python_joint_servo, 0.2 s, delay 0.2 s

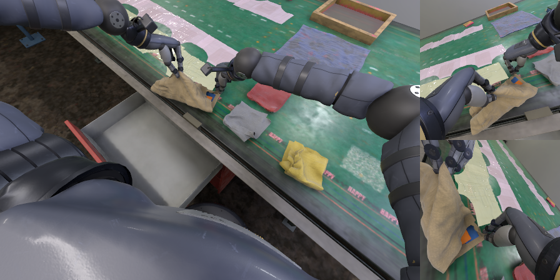R joints 83 2 -98 77 57 -50 56, 562 168 868, -3 11 -99, 82 57 3, 0, tips 14 39 125, 25 48 125, 3 46 125, -10 41 57, -22 41 51. L joints -36 115 19 111 114 -26 16, 502 295 952, -11 -32 -94, -97 23 4, 0, tips 15 -38 125, 25 -47 125, 8 -50 127, -10 -43 56, -22 -42 51. Torso joints 655. Base. Head 22 62. Camera 110 24 1347, 43 18 -88, 38 -93 0
right.servo_j([1.441, 0.032, -1.708, 1.342, 0.994, -0.867, 0.970])
right.gripper.move(0.000)
right.move_thumb(0.014, 0.039, 0.125)
right.move_index(0.025, 0.048, 0.125)
right.move_middle(0.003, 0.046, 0.125)
right.move_ring(-0.010, 0.041, 0.057)
right.move_little(-0.022, 0.041, 0.051)
left.servo_j([-0.633, 2.004, 0.335, 1.946, 1.982, -0.462, 0.286])
left.gripper.move(0.000)
left.move_thumb(0.015, -0.038, 0.125)
left.move_index(0.025, -0.047, 0.125)
left.move_middle(0.008, -0.050, 0.127)
left.move_ring(-0.010, -0.043, 0.056)
left.move_little(-0.022, -0.042, 0.051)
torso.move(0.655)
base.move(0.000, 0.000, 0.000)
head.move(0.386, 1.083)

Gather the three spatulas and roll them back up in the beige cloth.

right.servo_j([1.448, 0.033, -1.702, 1.347, 1.000, -0.874, 0.967])
right.move_thumb(0.017, 0.060, 0.117)
right.move_index(0.021, 0.039, 0.121)
right.move_middle(0.005, 0.039, 0.120)
right.move_ring(-0.010, 0.043, 0.056)
right.move_little(-0.021, 0.042, 0.051)
left.move_thumb(0.018, -0.062, 0.116)
left.move_index(0.020, -0.038, 0.121)
left.move_middle(0.005, -0.037, 0.120)
left.move_ring(-0.010, -0.042, 0.056)
left.move_little(-0.021, -0.042, 0.051)
